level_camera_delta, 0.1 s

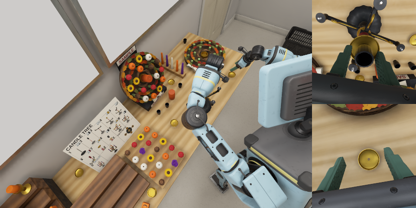R 493 1010 817, -33 91 26, 63 0 78, 70. L 225 846 551, 0 100 -1, -82 0 -57, 43. Base. Camera 1113, -9 88 46, 99 11 0

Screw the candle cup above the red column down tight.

R500500500 L500500500500445500500 B500500500
